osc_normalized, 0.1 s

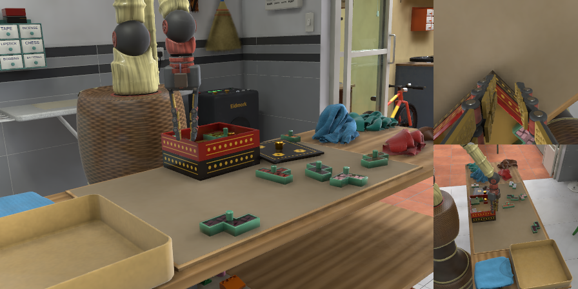R 409 -270 150, -1 2 -100, -90 -44 1, 27. Base. Camera 1042 -1245 398, -47 85 -24, 88 47 -4

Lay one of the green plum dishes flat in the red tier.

[0.131, -0.129, -0.001, -0.001, 0.002, 0.028, 0.59, 0.000, 0.000, 0.000]
